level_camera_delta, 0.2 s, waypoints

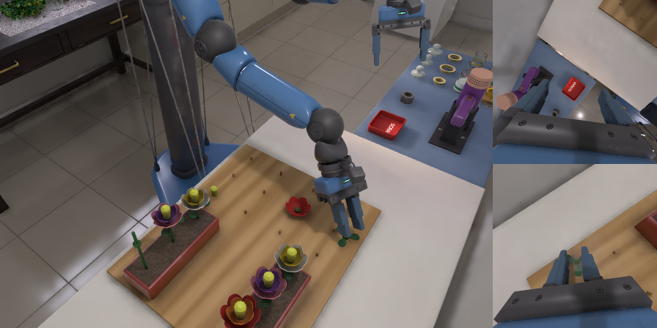R 225 657 466, 29 79 -54, -88 0 -47, 26. L 374 458 824, 18 95 -25, -96 23 19, 94. Base. Camera 711, 0 71 71, 100 0 0

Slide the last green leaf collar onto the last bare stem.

R499508502 L500500500 B500500500
